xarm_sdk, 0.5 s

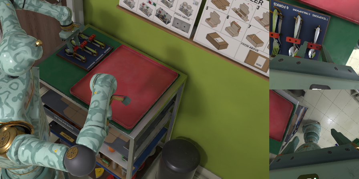R 386 -142 1151, 0 0 -100, 0 -100 0, 110. L 301 508 958, 20 -17 -97, -66 -75 -1, 45. Base. Camera 300 -908 2225, 17 64 -75, 98 -17 7
right.set_servo_cartesian([386.2, -141.7, 1151.3, -180.0, 0.1, 0.0])
right.set_gripper_position(850)
left.set_servo_cartesian([300.8, 508.3, 958.5, -179.7, -15.0, -41.5])
left.set_gripper_position(347)
base.move(0.0, 0.0, 0.0)

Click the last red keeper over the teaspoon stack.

right.set_servo_cartesian([386.5, -141.5, 1151.3, -180.0, 0.0, 0.0])
left.set_servo_cartesian([297.9, 506.3, 950.9, -179.8, -14.9, -42.3])
left.set_gripper_position(273)
base.move(-0.1, 0.1, 0.0)
